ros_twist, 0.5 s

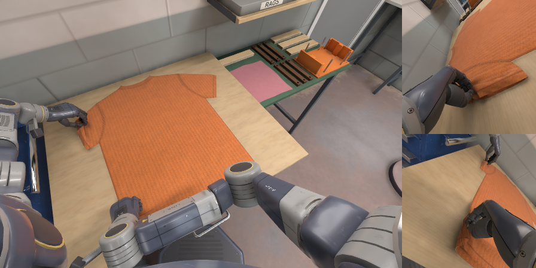R 186 224 144, -5 -3 -100, 83 56 -6, 0, tips 15 52 119, 18 58 125, 3 56 125, -12 53 121, -28 54 109. L 556 507 142, 13 -1 -99, -68 72 -10, 0, tips 16 -44 121, 20 -58 124, 4 -58 124, -13 -57 122, -28 -59 110. Base. Head 0 57. Camera 101 2 775, 54 0 -84, 0 -100 0

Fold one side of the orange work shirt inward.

right_twist: {linear: {x: 0.000, y: 0.000, z: 0.000}, angular: {x: 0.00, y: 0.00, z: 0.00}}
right_gripper: {position: 0.000}
right_thumb: {thumb_x: 0.000, thumb_y: 0.000, thumb_z: 0.000}
right_index: {index_x: 0.000, index_y: 0.000, index_z: 0.000}
right_middle: {middle_x: 0.000, middle_y: 0.000, middle_z: 0.000}
right_ring: {ring_x: 0.000, ring_y: 0.000, ring_z: 0.000}
right_little: {little_x: 0.000, little_y: 0.000, little_z: 0.000}
left_twist: {linear: {x: 0.003, y: -0.001, z: 0.000}, angular: {x: -0.03, y: -0.03, z: -0.01}}
left_gripper: {position: 0.000}
left_thumb: {thumb_x: 0.001, thumb_y: -0.006, thumb_z: -0.001}
left_index: {index_x: 0.000, index_y: 0.007, index_z: -0.003}
left_middle: {middle_x: 0.002, middle_y: 0.005, middle_z: -0.001}
left_ring: {ring_x: 0.000, ring_y: 0.005, ring_z: 0.000}
left_little: {little_x: 0.000, little_y: 0.006, little_z: 0.000}
cmd_vel: {linear: {x: 0.000, y: 0.000}, angular: {z: 0.000}}
head: {pan: 0.00, tilt: 0.00}
